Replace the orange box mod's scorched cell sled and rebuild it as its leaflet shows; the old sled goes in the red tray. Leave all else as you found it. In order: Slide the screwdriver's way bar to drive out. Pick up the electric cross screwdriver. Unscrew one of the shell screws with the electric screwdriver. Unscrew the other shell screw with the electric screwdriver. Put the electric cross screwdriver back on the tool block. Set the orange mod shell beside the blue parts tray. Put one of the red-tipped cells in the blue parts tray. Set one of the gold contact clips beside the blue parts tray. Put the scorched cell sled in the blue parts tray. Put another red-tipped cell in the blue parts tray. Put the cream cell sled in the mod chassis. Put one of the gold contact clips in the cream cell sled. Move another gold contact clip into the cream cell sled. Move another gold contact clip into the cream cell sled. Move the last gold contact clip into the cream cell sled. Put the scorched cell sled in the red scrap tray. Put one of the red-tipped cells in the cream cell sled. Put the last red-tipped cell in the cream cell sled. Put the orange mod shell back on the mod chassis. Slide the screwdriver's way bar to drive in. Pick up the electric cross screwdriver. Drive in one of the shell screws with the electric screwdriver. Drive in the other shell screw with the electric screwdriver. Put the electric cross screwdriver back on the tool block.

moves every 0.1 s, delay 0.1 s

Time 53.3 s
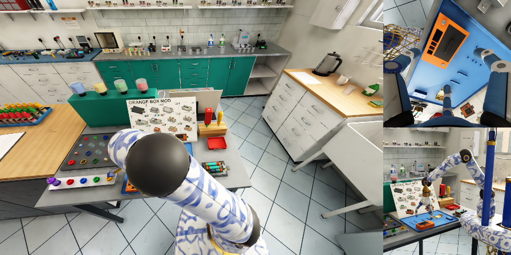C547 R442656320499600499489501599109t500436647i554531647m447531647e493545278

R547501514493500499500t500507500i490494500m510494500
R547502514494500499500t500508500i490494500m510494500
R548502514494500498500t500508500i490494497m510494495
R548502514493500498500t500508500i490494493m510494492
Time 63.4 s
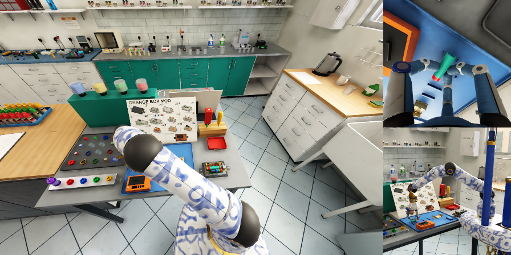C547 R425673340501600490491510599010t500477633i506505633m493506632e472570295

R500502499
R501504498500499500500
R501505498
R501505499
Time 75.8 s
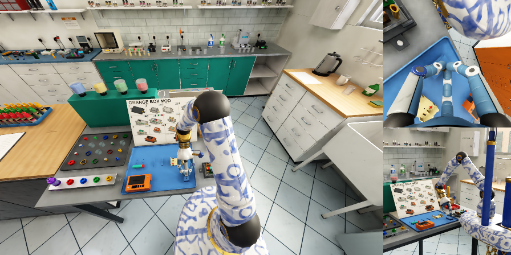C547 R496667322506579439418469452002t500489647i506503645m491506647e515553317

hold
R500501500
R499503500
R499504500499501500500
R500505500
R500505500
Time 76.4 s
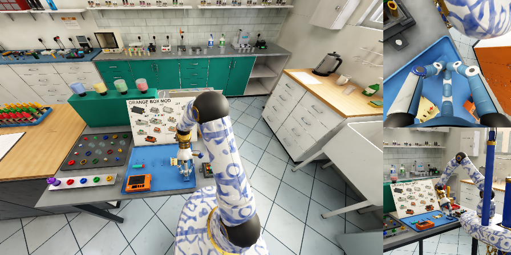C547 R495668322505578438417469453002t500489647i506503645m491506647e514554318

R500505500m503494497
R500503500
R501501500
R500500500
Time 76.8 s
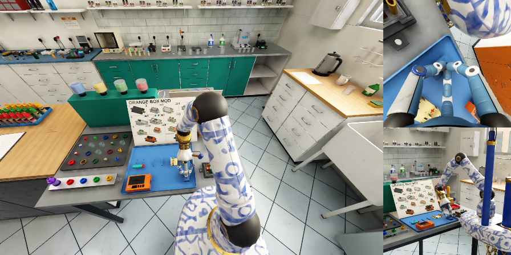C547 R495670322505578438417469453002t500490647i505504645m491506646e514555319

hold
hold
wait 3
Rt500502499i499500500m502497499
R501500500t500501500i500500501m501500500
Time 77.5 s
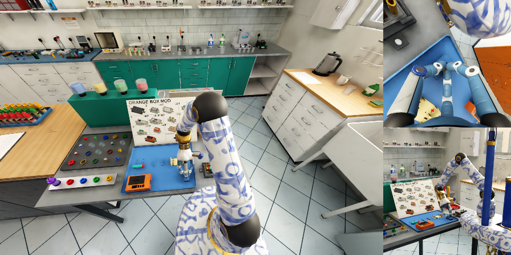C547 R495670322505578438417469453003t500490647i505504645m491506646e514555319

Rt500499500i501500500m499500500
Rt500498500i502501500m498500500
Rt500497500m498500500
Rt500497500i503502500m497501500
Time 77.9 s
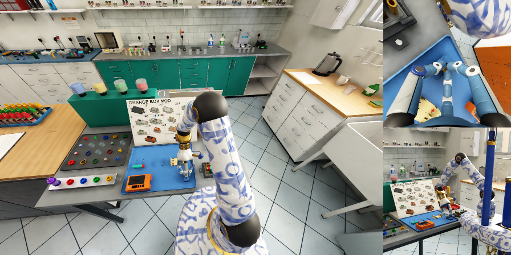C547 R495670322505578438417469453006t500488647i507504645m490507647e514555319

Rt500495500i506503501m495502500
Ri506503501m496502500
Rt500495500i506503501
hold
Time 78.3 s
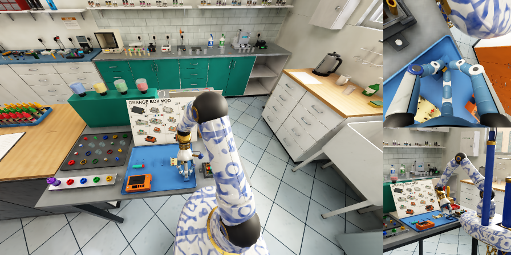C547 R495670322505578438417469453015t500484646i512507646m485509647e514555319

R500496500501500500500i502501501
R500489500t500497501
R501480499504503500500t500500501
R503473500511508498500t500501500
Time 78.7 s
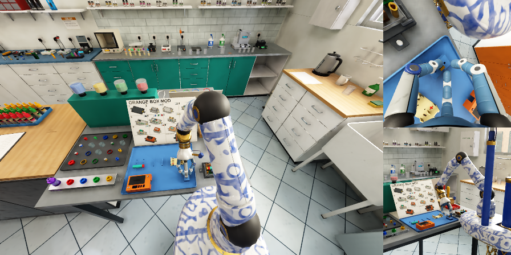C547 R495666322505579439417470453020t500481647i515509647m485509647e515553317

R513475504517513497500
R527484512521517496500
R539493520524518496500
R545497523525519496500
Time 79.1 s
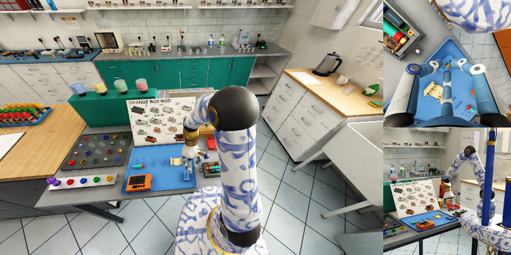C547 R506658328498595468406487468019t500482647i515509647m485509647e525538297

R543501521523518496500
R538506519521516496500
R527510514516511496500
R514514508508506497500
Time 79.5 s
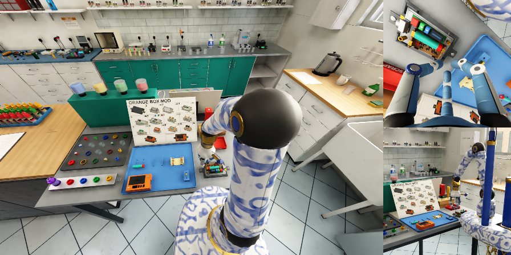C547 R522661337498600498401498489019t500482647i515509647m485509647e530535288

R505513503503502499500
hold
hold
hold
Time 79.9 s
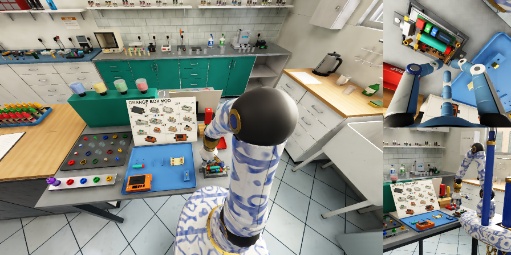C547 R523664338499600501400499491019t500482647i515509647m485509647e530535290

hold
hold
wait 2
R500506500500499499500
R500511500499499499500
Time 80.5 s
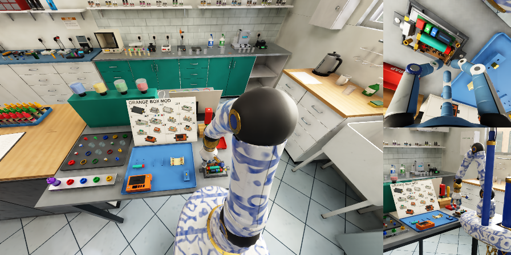C547 R523665338500600501400500490019t500482647i515509647m485509647e529536291

R500512500
R501511500
R501508499
R500506500
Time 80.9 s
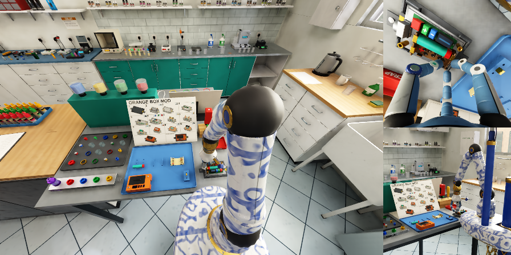C547 R523670338500600500401500490019t500482647i515509647m485509647e528537296

R500504500i501500500
R500501500
hold
hold
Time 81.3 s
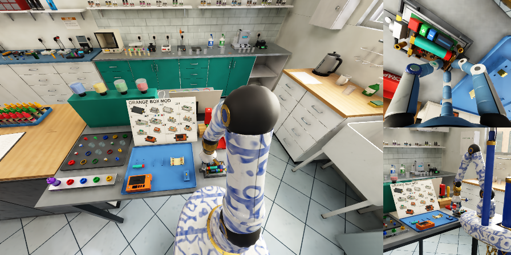C547 R523671338500600500401500490019t500482647i515509647m485509647e528538297

Rt500503500i497498500m503498500
Rt500505500i496497500m505497500
Ri495497500
Rt500505500i495497500m505497500
Rt500505500i495497499m501499499
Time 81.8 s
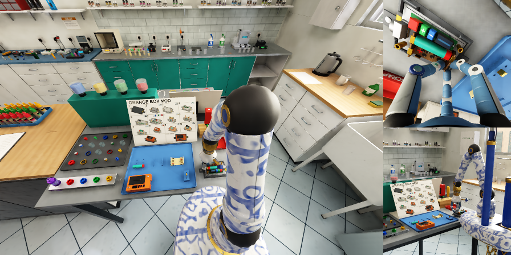C547 R523671338500600500401500490010t500487647i511507647m489507647e528538297

Rt500505500i499499499
Rt500505500
Rt500505497i492495496m509494496
Rt500510493i484490490m517490490
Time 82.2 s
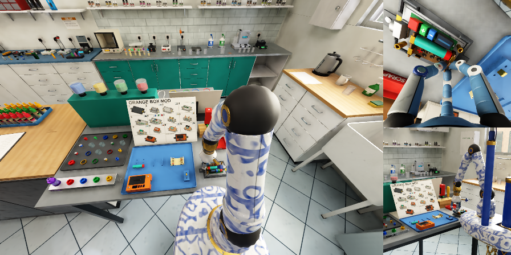C547 R523671338500600500401500490007t500491647i510507647m489507647e528538297

Rt500514490i479486485m522486485
Rt500515491i483488488m517488488
Ri485489489m515489489
hold
Rt500515491i485488489
hold
Rm514488490
R500497500
R500493500
